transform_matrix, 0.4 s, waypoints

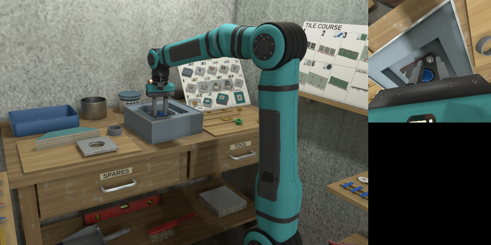R 672 69 98, 0 0 -100, 25 97 0, 32. Camera -466 682 517, 79 -51 -34, -53 -85 3
matrix: -0.969 0.245 0.005 0.672 0.245 0.969 -0.004 0.069 -0.006 -0.003 -1.000 0.098; gripper: 0.032

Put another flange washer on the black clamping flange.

matrix: -0.914 0.407 0.001 0.698 0.407 0.914 0.002 -0.091 -0.001 0.002 -1.000 0.121
